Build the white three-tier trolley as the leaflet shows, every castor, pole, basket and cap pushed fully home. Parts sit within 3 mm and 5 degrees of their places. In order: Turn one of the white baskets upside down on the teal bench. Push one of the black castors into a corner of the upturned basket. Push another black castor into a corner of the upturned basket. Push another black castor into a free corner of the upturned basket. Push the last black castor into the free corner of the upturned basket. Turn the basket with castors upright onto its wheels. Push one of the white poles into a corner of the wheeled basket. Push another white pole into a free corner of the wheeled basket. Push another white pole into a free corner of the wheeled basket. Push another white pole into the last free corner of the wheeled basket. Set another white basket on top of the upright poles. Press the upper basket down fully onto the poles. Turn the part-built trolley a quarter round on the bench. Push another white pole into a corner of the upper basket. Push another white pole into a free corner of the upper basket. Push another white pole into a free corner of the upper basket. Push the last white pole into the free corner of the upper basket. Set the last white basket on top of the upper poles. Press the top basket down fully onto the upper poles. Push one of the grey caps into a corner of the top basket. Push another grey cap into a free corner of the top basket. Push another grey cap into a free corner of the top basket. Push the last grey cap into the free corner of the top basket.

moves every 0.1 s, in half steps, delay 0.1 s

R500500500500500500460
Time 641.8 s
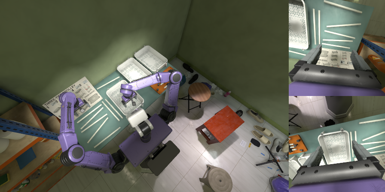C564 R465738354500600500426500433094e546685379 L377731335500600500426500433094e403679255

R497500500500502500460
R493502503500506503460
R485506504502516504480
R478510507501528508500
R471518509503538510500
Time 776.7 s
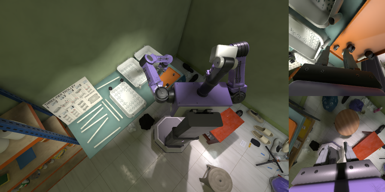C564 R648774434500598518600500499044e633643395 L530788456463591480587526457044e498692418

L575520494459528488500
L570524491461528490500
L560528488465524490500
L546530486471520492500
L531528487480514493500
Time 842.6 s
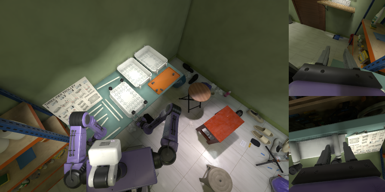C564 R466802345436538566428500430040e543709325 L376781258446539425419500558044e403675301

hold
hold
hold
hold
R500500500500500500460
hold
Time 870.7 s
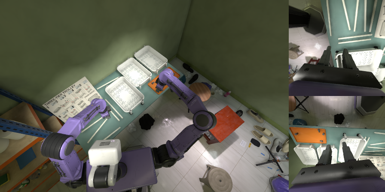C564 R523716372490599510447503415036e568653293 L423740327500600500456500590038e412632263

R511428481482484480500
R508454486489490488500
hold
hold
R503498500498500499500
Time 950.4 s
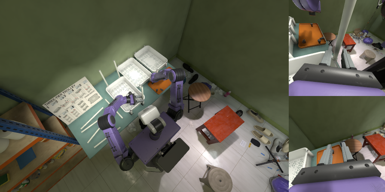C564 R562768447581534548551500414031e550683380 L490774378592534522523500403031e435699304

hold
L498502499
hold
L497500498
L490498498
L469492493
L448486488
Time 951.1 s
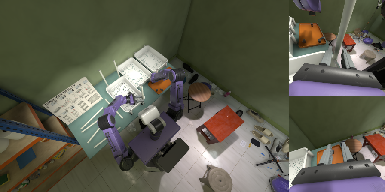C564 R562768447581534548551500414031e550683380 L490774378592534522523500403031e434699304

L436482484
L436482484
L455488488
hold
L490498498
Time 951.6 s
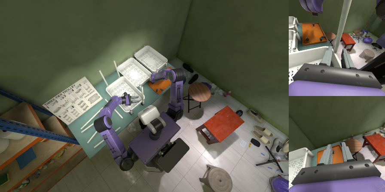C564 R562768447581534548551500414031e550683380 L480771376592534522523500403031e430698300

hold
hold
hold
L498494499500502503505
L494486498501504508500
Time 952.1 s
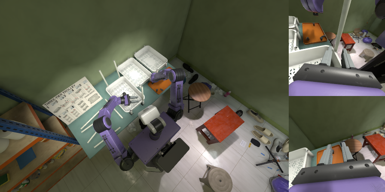C564 R562768447581534548551500414031e550683380 L478771375592534522523500403031e429698299

L482476497504510515500
L467468494505514523500
L447466495510520531500e527468490
L431470493511524537500
L419478494512526542500
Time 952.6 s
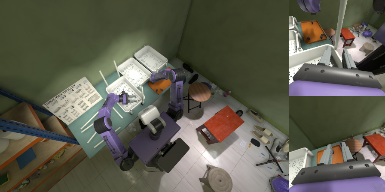C564 R562768447581534548551500414031e550683380 L473766375588544516516506401036e431694298

L410486493513526544500
L404496494513526544500
L400502493513526544500
L396510495513526544500
L395514497515528545500
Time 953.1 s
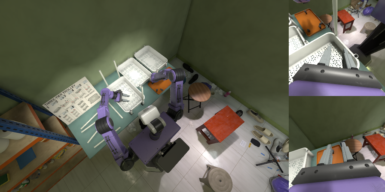C564 R562768447581534548551500414031e550683380 L456764374575566507496516401036e435691297

L394520498515528545500
L392526500516528543500e511510515
L392532500516528543500
L391536502516530543500
L390542503516530543500
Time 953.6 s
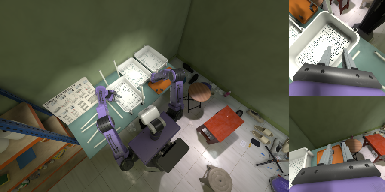C564 R562768447581534548551500414031e550683380 L436769373555584503473522406036e436692299

L392546504516532540500
L393554506516532540500
L395562507516532540500e484528513
L401570508516532540500e484528513
L408578509516532540500
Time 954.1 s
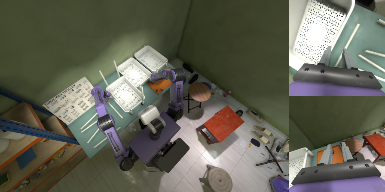C564 R562768447581534548551500414031e550683380 L416778374532595503449520416036e435697302

L421584511515532538500
L439586511513528534500
L459574510510522527500e494526513
L475558507506516519500e493520507
Le492512501
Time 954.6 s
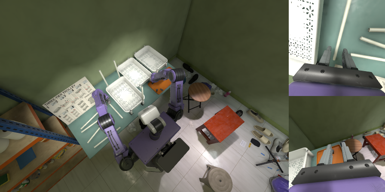C564 R562768447581534548551500414031e550683380 L403791376513599507432514428036e433702305

L496518502
hold
L502502501502500501500
hold
L500500500
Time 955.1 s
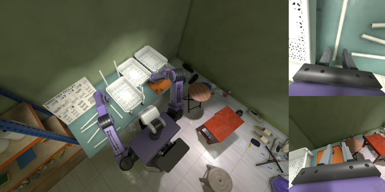C564 R562768447581534548551500414031e550683380 L402796377509599508429512431036e432704305

hold
hold
L500510500
L502522501
L505544503
L505558506
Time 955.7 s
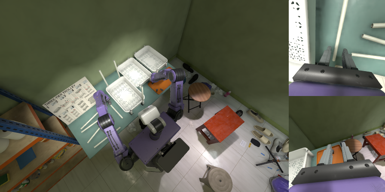C564 R562768447581534548551500414031e550683380 L402798377509599509429512431036e432704306

L505564506
L505560506
L505550503
L503540502
L502530501
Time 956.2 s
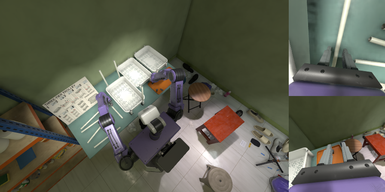C564 R562768447581534548551500414031e550683380 L403808378509599508429512431036e431711308

L502524501
L502516501
hold
L500504500
L500504500500500500463
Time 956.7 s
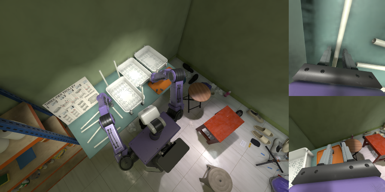C564 R562768447581534548551500414031e550683380 L403812378509599509429512431037e431713309

hold
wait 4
L500494500
L500484500
L500462500
L501440498498500499500
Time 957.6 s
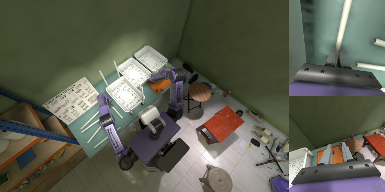C564 R562768447581534548551500414031e550683380 L403812378509599509429512431013e431713309

L506420495497498493500
L514412488492496487500
L522418479487492476500
L531428470484490467500
L538440463480488459500
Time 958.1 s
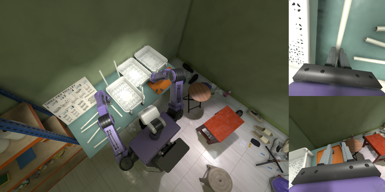C564 R562768447581534548551500414031e550683380 L405799377513599506430514430013e431706306

L540446460478486455500
L543450457476486454500
L543450457476486454500
L541450456476486454500
L541450456476486454500
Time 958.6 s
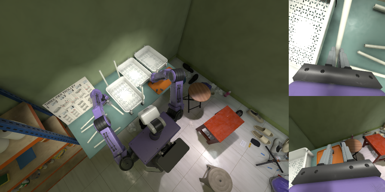C564 R562768447581534548551500414031e550683380 L412788370539592496442521422013e425705302

L542450454476486454500
L541450453476486454500
L542450451476486454500
L542450451475484453500
L543450450475484453500
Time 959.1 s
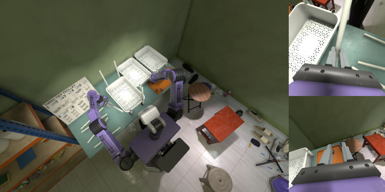C564 R562768447581534548551500414031e550683380 L419780362561578489454524414013e419706298

L543450450475484453500
L541450448476484454500
L541450448476484454500
L541450448476484454500
L541450448476484454500
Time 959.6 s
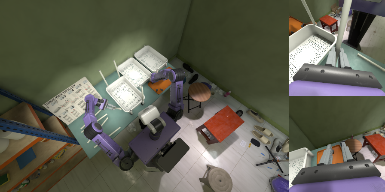C564 R562768447581534548551500414031e550683380 L428769352584552486472520406013e413705290

L541450448476484454500
L541452446475484453500
L541454446475484453500e472494446
L542458447475484456500
L541464453477486459500
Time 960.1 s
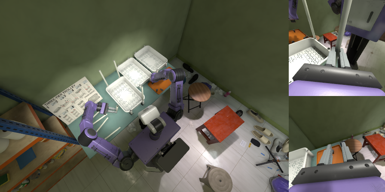C564 R562768447581534548551500414031e550683380 L435760343597524490487511401013e406703280

L539472459481488465500
L532482469486492475500
L523492477490494483500
L515496486
hold
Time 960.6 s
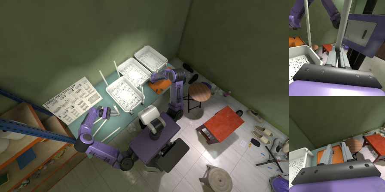C564 R562768447581534548551500414031e550683380 L442755335600502496496501400013e403702273

L504500498
hold
hold
L500500500
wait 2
L509500509
L521502519
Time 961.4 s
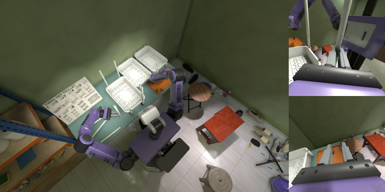C564 R562768447581534548551500414031e550683380 L443755334600500497497500400013e403702272

L539502535
L553504547
L561504555e525502552
L565504558e528502554
L563504557e529502552
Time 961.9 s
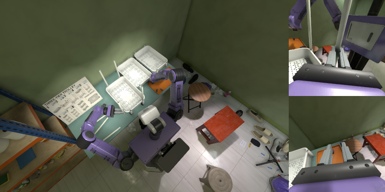C564 R562768447581534548551500414031e550683380 L450756340600500496496500400013e405703278

L560504554
L548506543
L537506534
L527506524
L520506517
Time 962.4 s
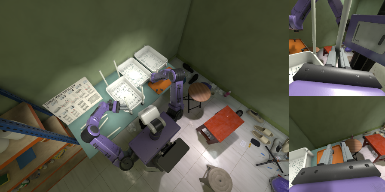C564 R562768447581534548551500414031e550683380 L461757350600500497497500400013e410704286

L512506511
L507508507
L503512502
L500516500
L500520500
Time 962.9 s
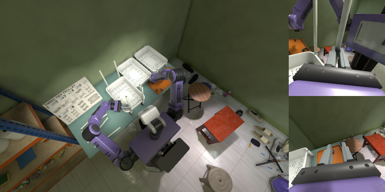C564 R562768447581534548551500414031e550683380 L463758352600500497497500400013e411705289

L500522500
L500520500
L500516500
hold
L498512499
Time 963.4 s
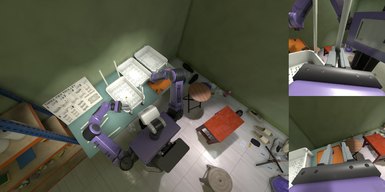C564 R562768447581534548551500414031e550683380 L463761352600499497497500400013e410707290

hold
hold
hold
hold
L500502500
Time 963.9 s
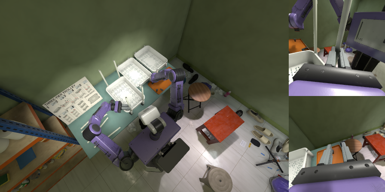C564 R562768447581534548551500414031e550683380 L463761352600498497497501400013e410708290

L500492500
L500482500
L498472499
hold
hold
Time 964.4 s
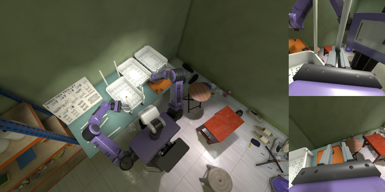C564 R562768447581534548551500414031e550683380 L463759352600501497497500400013e411706289

hold
hold
L500498500
L500498500e505496503
hold
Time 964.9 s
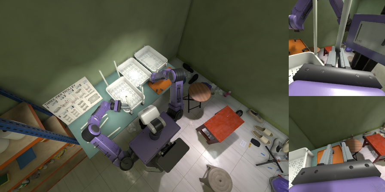C564 R562768447581534548551500414031e550683380 L463757352600500497497500400013e410705288

hold
hold
hold
L491498491
L479498481
L463496466
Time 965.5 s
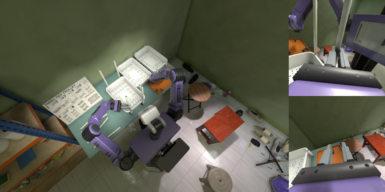C564 R562768447581534548551500414031e550683380 L463757352600500497497500400013e411705288

L449494454
L440494446
L437494441e474492450
L435494439e477492449
L437494441e479494451
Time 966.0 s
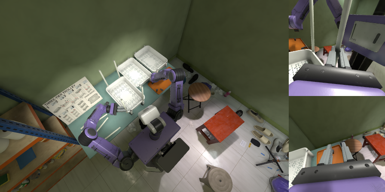C564 R562768447581534548551500414031e550683380 L454756344600500497497500400013e407703281

L446494448e480498456
L456494459e484500464
L472496473e489500478
Le495502489
hold
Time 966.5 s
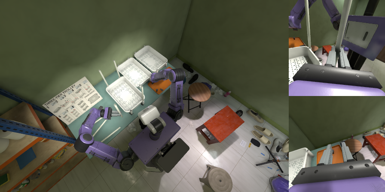C564 R562768447581534548551500414031e550683380 L444755335600500497497500400013e403702273

hold
hold
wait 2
L512500511
L525502523
L544506538
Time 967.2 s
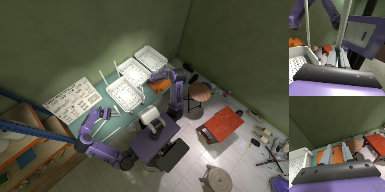C564 R562768447581534548551500414031e550683380 L443755334600500497497500400013e403702272

L557508550
L568508560e526504557
L573508564e529506560
L573508564e532506559
L566512559e530512555
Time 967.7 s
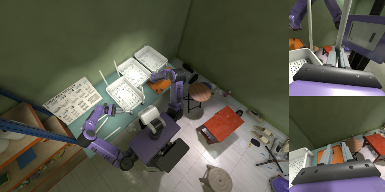C564 R562768447581534548551500414031e550683380 L453756343600500496496500400013e407703281

L551514546e523512543
L532516530e515512530
L517516514e509510519
L508514506
L503516502
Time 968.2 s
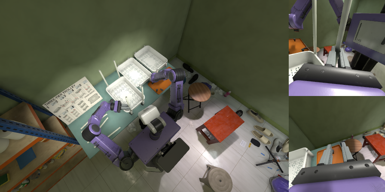C564 R562768447581534548551500414031e550683380 L463759352600500497497500400013e411705289

L502518501
L500520500
L498518499
hold
L498516499
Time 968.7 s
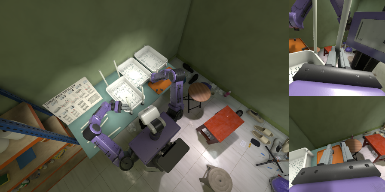C564 R562768447581534548551500414031e550683380 L463761352600499497497500400013e411707290

hold
hold
hold
hold
hold
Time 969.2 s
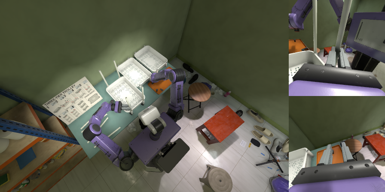C564 R562768447581534548551500414031e550683380 L463761352600498497497501400013e410708290

hold
L497506500
L497496500
L497484500
L498476499
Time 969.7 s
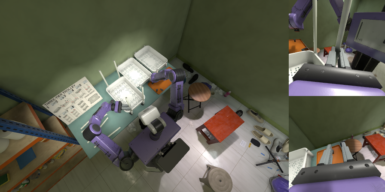C564 R562768447581534548551500414031e550684380 L463761352600498497497501400013e411708290

L500476500
L501484498
hold
hold
hold
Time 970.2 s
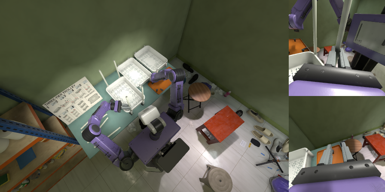C564 R562768447581534548551500414031e550683380 L463758352600500497497500400013e411705288

hold
hold
L490498490
L479496481
L463494466
L449492454e480488462
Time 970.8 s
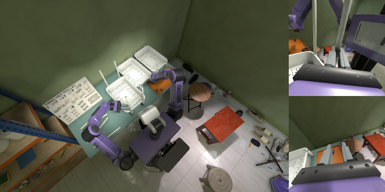C564 R562768447581534548551500414031e550683380 L461758351600500497497500400013e410705287

L440492446e477488457
L437492441e476490451
L434492441e475492448
L437494441
L444492448
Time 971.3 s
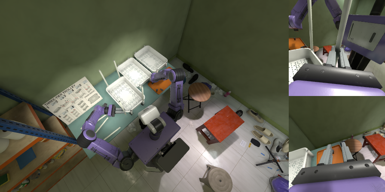C564 R562768447581534548551500414031e550683380 L450756341600500497497500400013e406703279

L456494459
L472496473
hold
hold
hold
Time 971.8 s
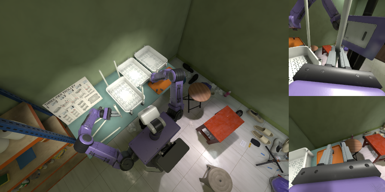C564 R562768447581534548551500414031e550683380 L443755334600500497497500400013e403702272

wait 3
L509500509
L521502519
L539504535
L553506547
L561506555e525502552
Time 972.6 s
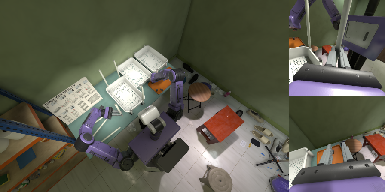C564 R562768447581534548551500414031e550683380 L446756337600500497497500400013e404703274

L565506558e528502554
L566506559e530504555
L567508557e529508552
L556510549e525510544
L544512538e520512538
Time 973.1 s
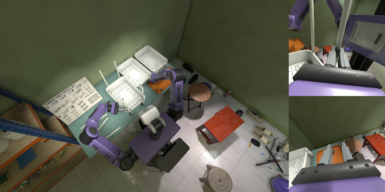C564 R562768447581534548551500414031e550683380 L458757348600500496496500400013e408704284

L526516526e512512525
L512516514e506510516
L504514505e503508510
L500514500
L501516498
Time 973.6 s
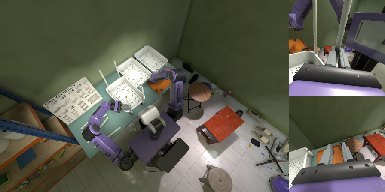C564 R562768447581534548551500414031e550683380 L463759352600500497497500400013e411706289

L501518498
L500518500
L500516500
hold
hold
